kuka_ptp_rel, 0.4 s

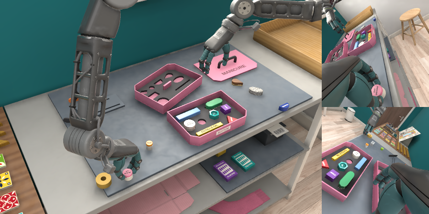R joints -21 10 -59 111 8 -61 -38, 99 132 887, 0 0 -100, -2 100 0, 73, tips 15 3 124, 24 91 126, 6 91 125, -10 40 66. L joints -21 73 -93 51 -148 -66 164, -116 607 808, 0 0 -100, -27 96 0, 21, tips 15 -29 124, 23 -65 125, 6 -64 125, -10 -42 57. Torso joints 534. Base. Camera -688 843 1560, 66 -40 -64, -52 -86 0

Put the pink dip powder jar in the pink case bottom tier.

R: PTP_REL {A1 0.04, A2 -0.08, A3 -0.01, A4 -0.08, A5 0.00, A6 0.02, A7 -0.01}
R: GRIP(73.4)
L: PTP_REL {A1 -0.84, A2 4.49, A3 0.21, A4 7.27, A5 1.62, A6 1.77, A7 -1.86}
L: GRIP(6.0)
